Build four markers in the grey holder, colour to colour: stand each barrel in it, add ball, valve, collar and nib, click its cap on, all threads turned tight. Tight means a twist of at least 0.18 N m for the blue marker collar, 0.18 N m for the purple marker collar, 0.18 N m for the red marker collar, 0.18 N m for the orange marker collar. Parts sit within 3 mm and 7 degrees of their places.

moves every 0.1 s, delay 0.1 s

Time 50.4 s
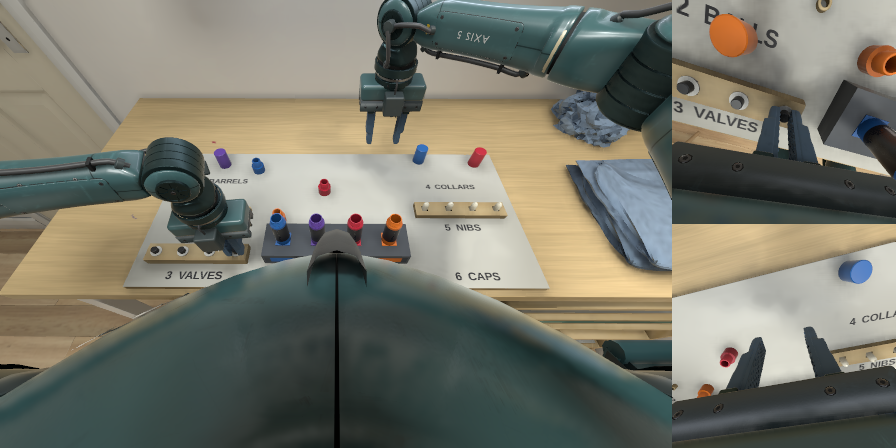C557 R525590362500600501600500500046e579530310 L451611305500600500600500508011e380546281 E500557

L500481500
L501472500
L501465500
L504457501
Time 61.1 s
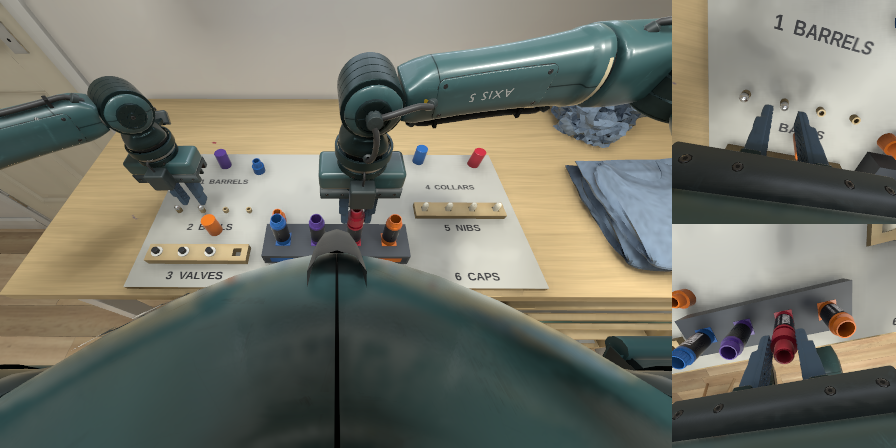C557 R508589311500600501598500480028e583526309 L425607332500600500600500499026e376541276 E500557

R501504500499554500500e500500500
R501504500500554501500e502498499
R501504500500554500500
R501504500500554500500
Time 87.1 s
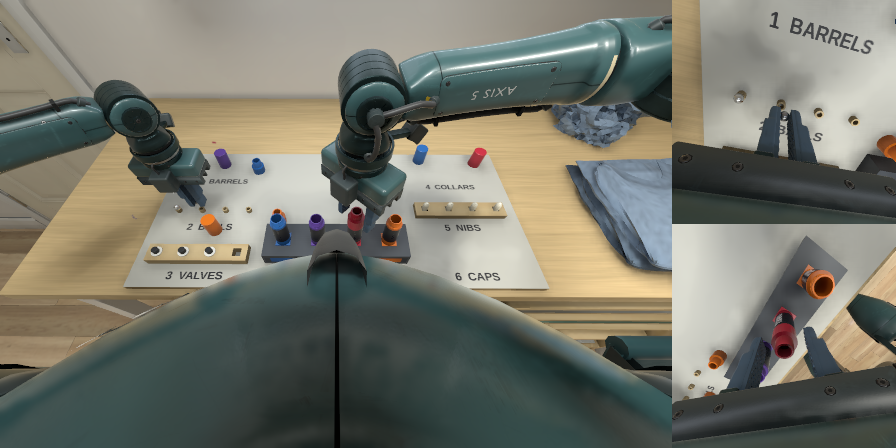C557 R508587310500600501577501437046e583525309 L429605332500600500600500500010e377541277 E500557

R504462502500497500500 L542467490
R510455504500498500500 L548474489e518493526
R524470508500495500500 L552480488e522493529
R539492513500491500480 L553484488
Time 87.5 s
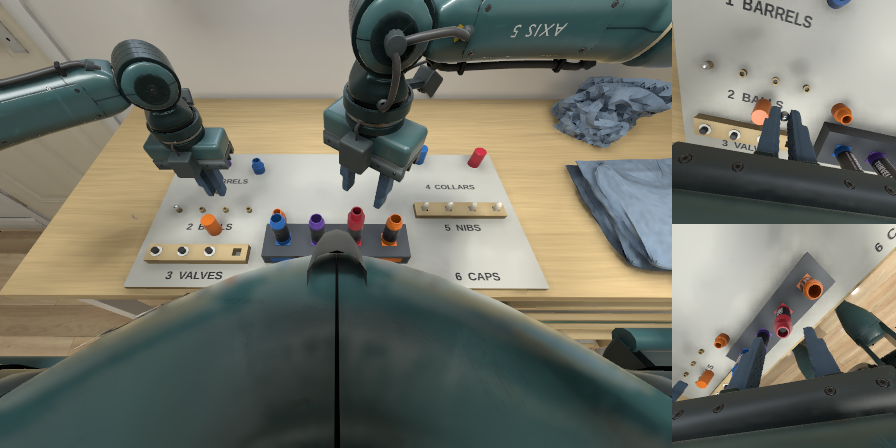C557 R513571312500600501581501442046e588518305 L449593327499600500600501499010e384538288 E500557

R547511516499489500500 L554486488
R548522517499488500500 L555487487
R548527516500488499500e537515476 L554488487499500499500
R548527516501488499500e535514474 L554488488
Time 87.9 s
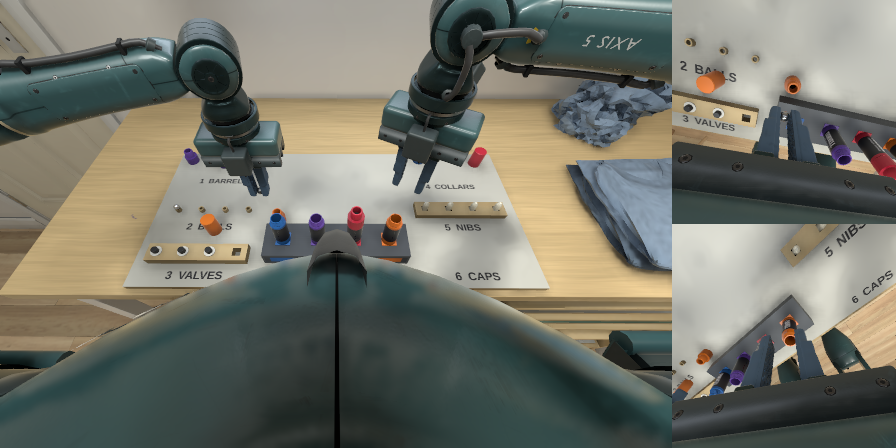C557 R533579319499600500590501456026e605524296 L472587322499600500600501500010e399537301 E500557

R549526516500487500500e531514473 L554487488500500499500
R549526517500487500500e526512474 L554487488
R548526517500488500500 L554488488e549490519
R547526516500488500500 L553488488
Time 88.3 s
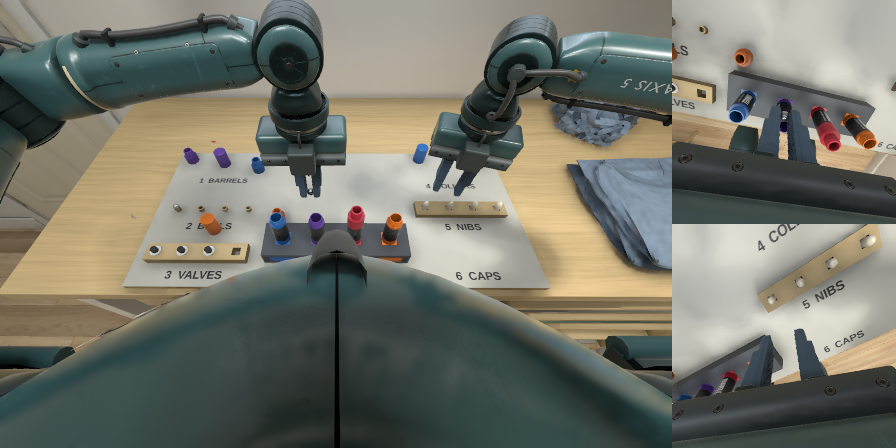C557 R554589326499600500596501474026e617529285 L495581316500600500600500500010e420533311 E500557

R547526516500488499500 L552491488
R543525515500489499500 L550493488
R531522511501492500500 L546497489
R519518506501495500500 L542503490
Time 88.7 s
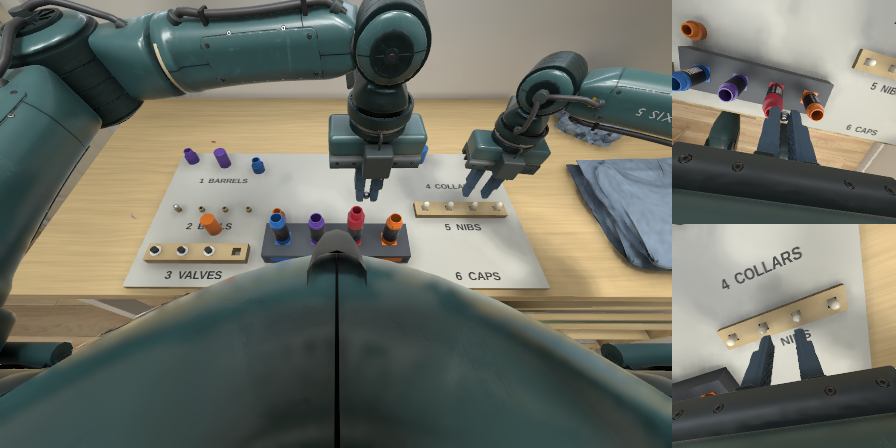C557 R572600332499600500599501489026e622534277 L516578311499600500600501500010e441531314 E500557

R508510503 L530510494
R502503501 L516515497
L506511499
hold
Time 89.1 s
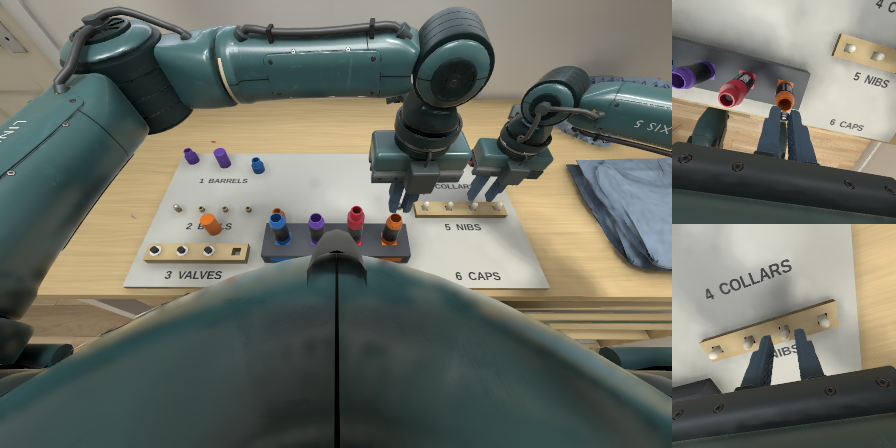C557 R574603333500600501600500490026e623535277 L525583309500600500600500500010e450533314 E500557

hold
hold
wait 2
R499508499 L499506500
R499516498 L499512500
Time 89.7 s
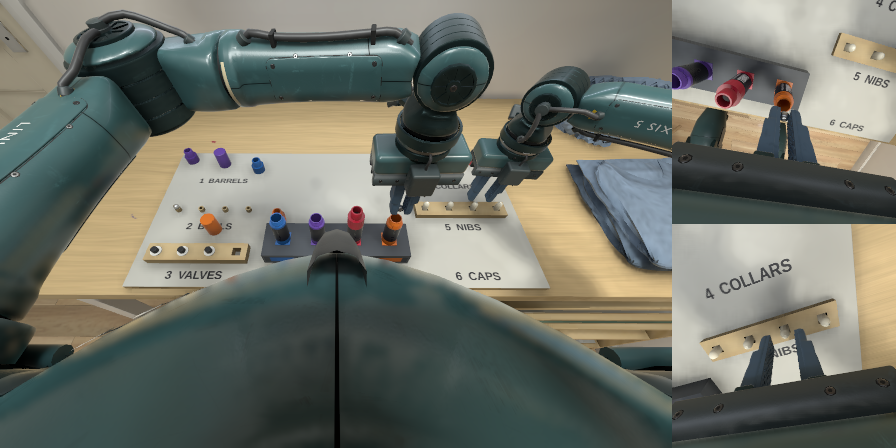C557 R574603333500600501600500490026e623535277 L525583309500600501600500500010e450534314 E500557

R500519498 L499514500
R500515500 L500512500
R500509500 L500507500
hold
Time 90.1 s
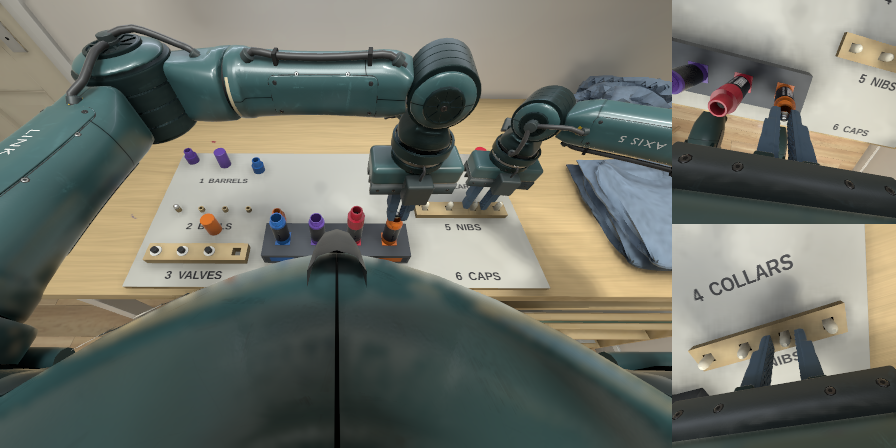C557 R574610332500600501600500490026e622537277 L525589309500600500600500500010e450536314 E500557

hold
R500500500500500500474 L500500500499500500516
hold
L500500500500500500500
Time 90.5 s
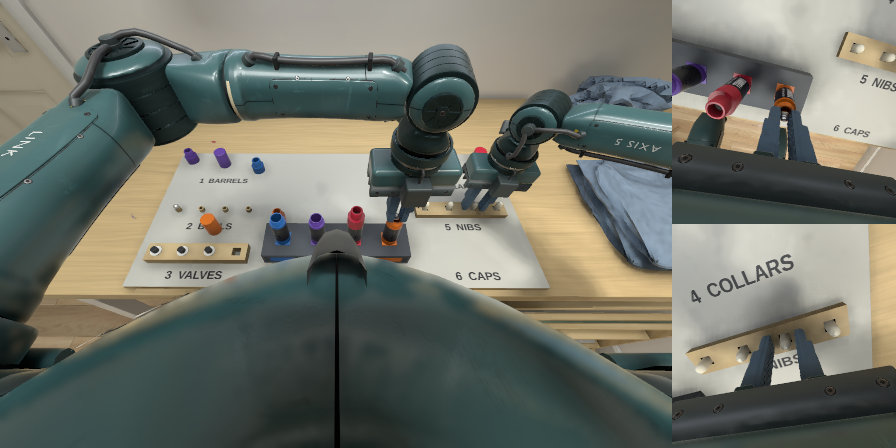C557 R574610333500600501600500490021e622537277 L525589309500600500600500499019e450537314 E500557

hold
hold
hold
hold
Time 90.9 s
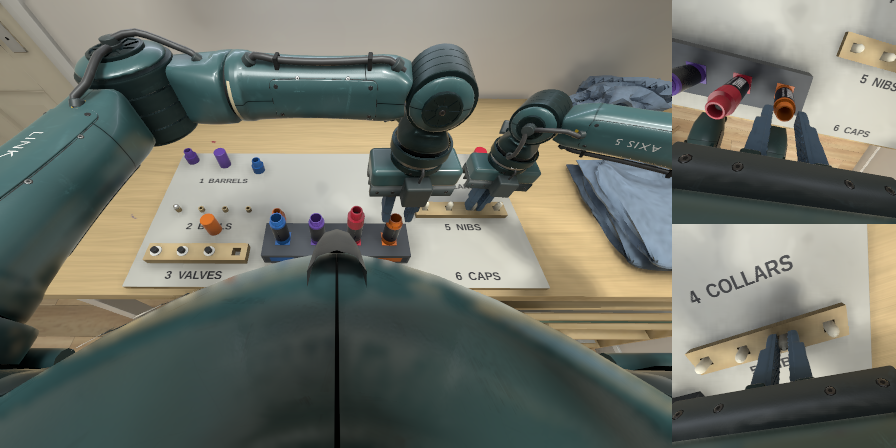C557 R574610333500600501600500490011e622537277 L525589309500600500600500500026e449537314 E500557

hold
L499490500
R499498500 L495480500
R499491500 L480476499e482485502
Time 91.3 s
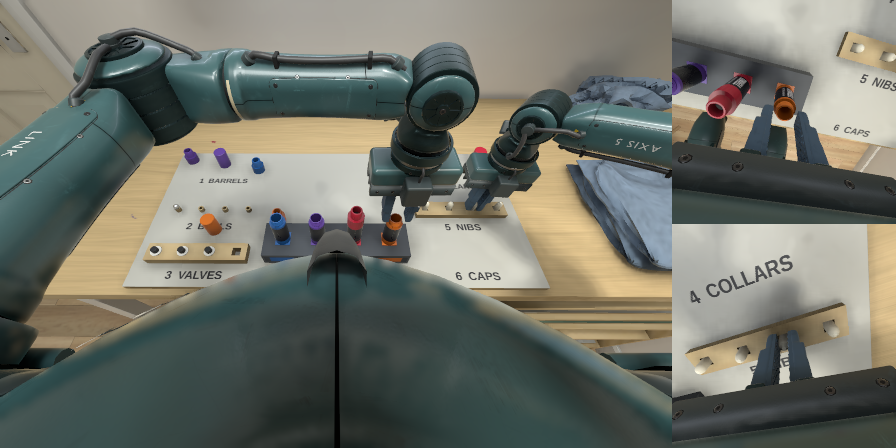C557 R574610333500600501600500490011e622537277 L525586309500600500600500499026e449535314 E500557

R497482499e501495499 L465478498e466487501
R487476496500499500500e500492501 L453488497e455495499
R475475492e496492507 L448499497e449503496
R465475489500499500500e491491514 L446504497e446503491
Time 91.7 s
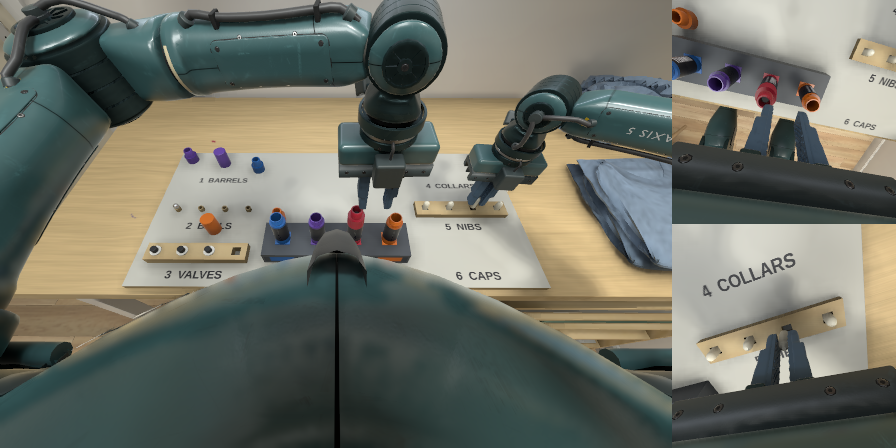C557 R570603331500600501600500491011e622534278 L509579308500600500600500500026e431532313 E500557

R458478486500498500500e487492518 L445506497
R455479485 L446505497
R456479485499499500500 L446505497
R456479485499498500500 L446505497500500501500
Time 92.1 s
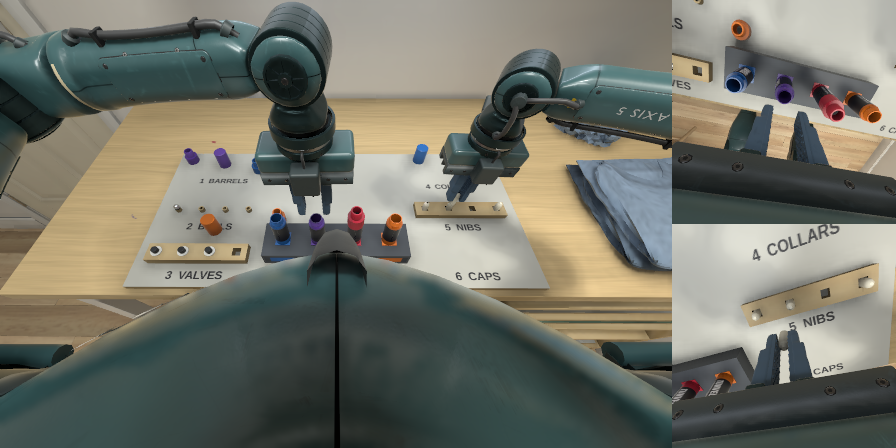C557 R552593325500600501600500493011e615531287 L486581307501600500600499499026e407534306 E500557

R455479485500498500500 L446505497
R455479485500498500500 L446505497
R456480485 L446505497
R456480485500498501500e468485522 L446505497
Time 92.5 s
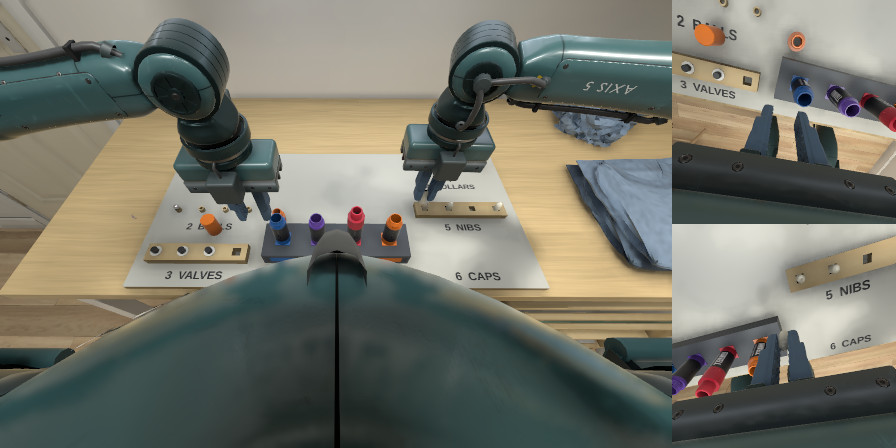C557 R533584319500600501600500496011e603527298 L462583306500600500600500499026e386536290 E500557

R455479485500498501500 L448508497
R457480486 L458518498
R461484487500499500500 L469529499
R472492491 L481535500
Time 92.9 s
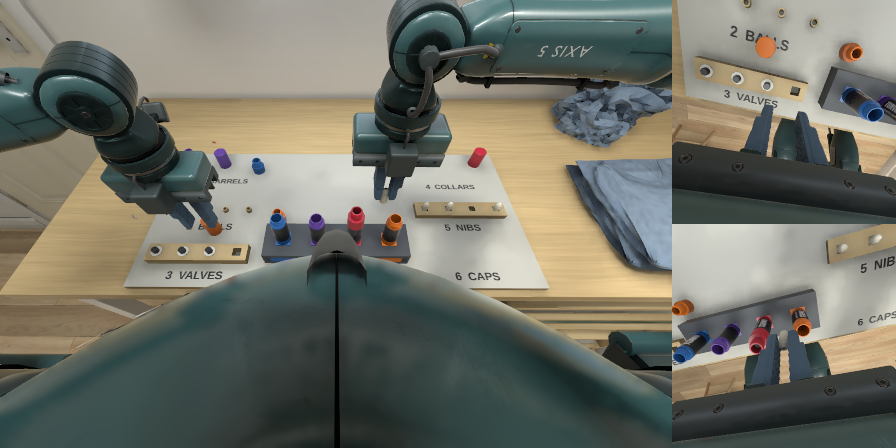C557 R515576313500600501600500498011e588521306 L443589305501600500600499499026e373538272 E500557

R482500494500499500500 L490536500
R492502498 L496531500
L499523500
L500512500
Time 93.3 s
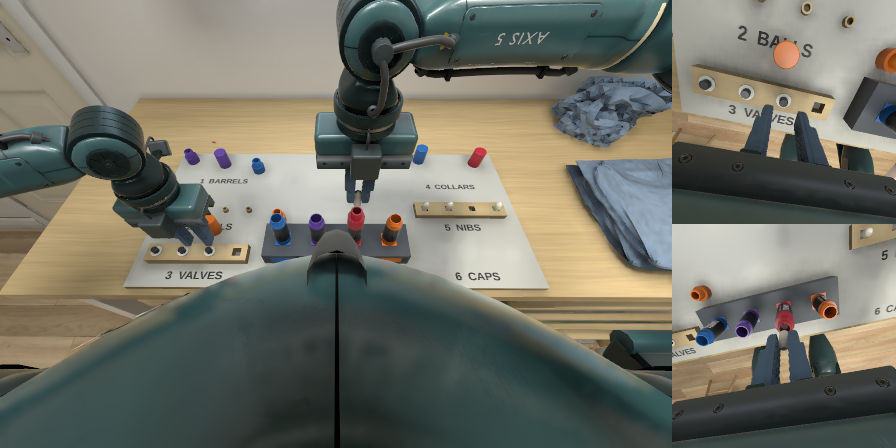C557 R508575310500600501600500499011e583521308 L438603305500600499600500499026e372542269 E500557

hold
hold
hold
R500506500 L501505500e501499502
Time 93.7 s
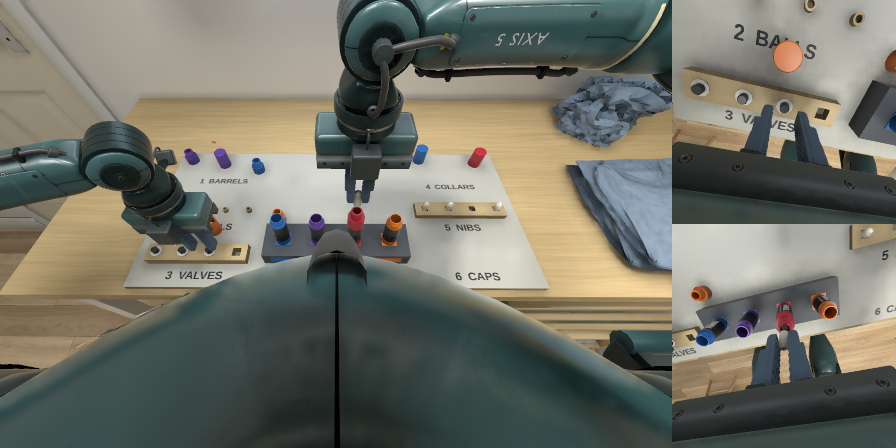C557 R508575310500600501600500499011e583521308 L438605305500600499600500499026e372542269 E500557

R501512499 L501511501e501499503
R501514499 L500513501e502504502
R500512500 L500511500500500500474e500504500
R499511500 L500506500
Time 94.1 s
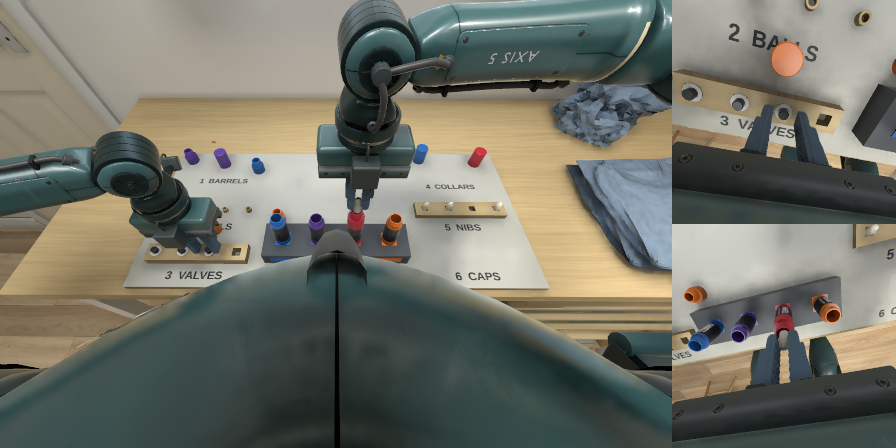C557 R508580310500600501600500499011e583523308 L438610305500600500600500499024e373543270 E500557

R500511500 L500502500
R500512500
R500512500
R500511500
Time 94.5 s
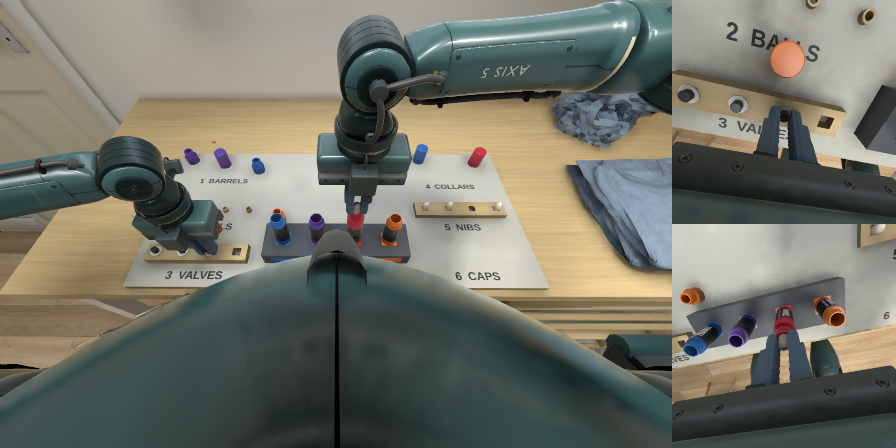C557 R508583311500600502600500499012e583525309 L438611305500600500600500499011e373543270 E500557

hold
R500505500 L500500500500500500500
R500501500
R500497500
R500493500
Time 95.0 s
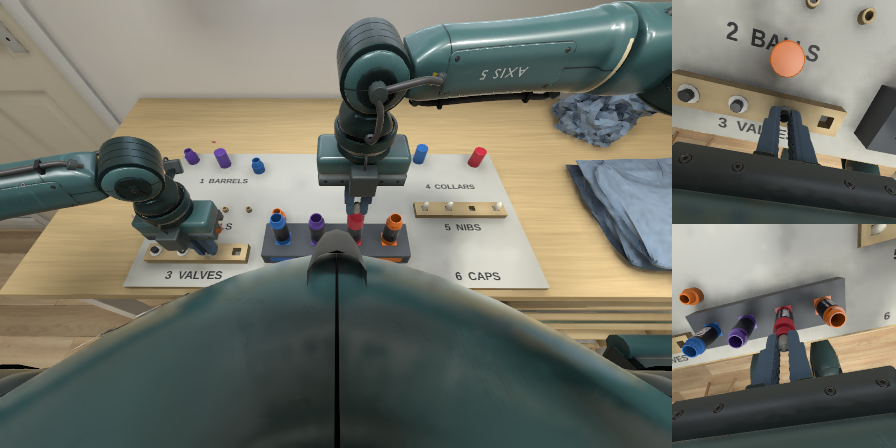C557 R508582310500600501600500499011e583525309 L438610305500600500600500499011e373543270 E500557

hold
R500497500
hold
hold
R500505500
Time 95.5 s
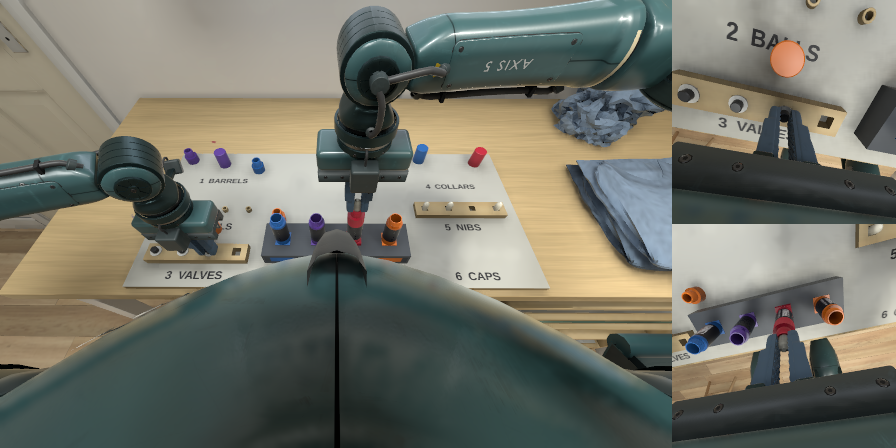C557 R508581310500600501600500499011e583524308 L438610305500600500600500499011e373543270 E500557

R500509500500500500515
hold
R500502500
hold
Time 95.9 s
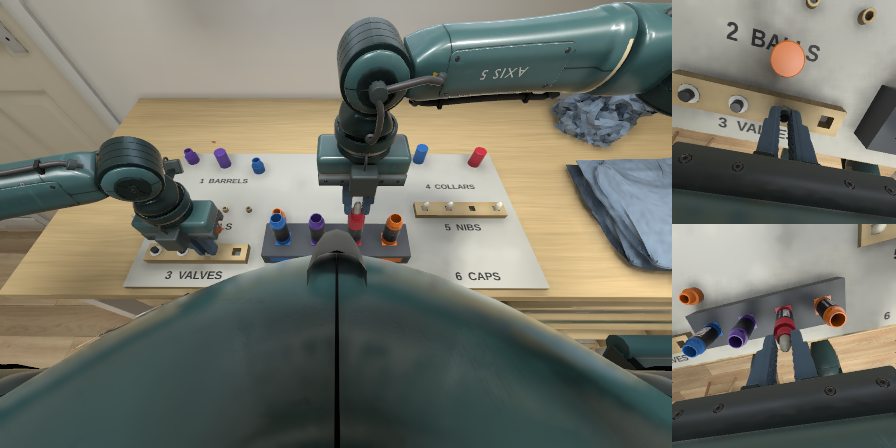C557 R508583310500600501600500499026e583525309 L438610305500600500600500499011e373543270 E500557

L500499500
R501501500 L500491500
R501498500499500500520 L500481500
R501490500 L502471500
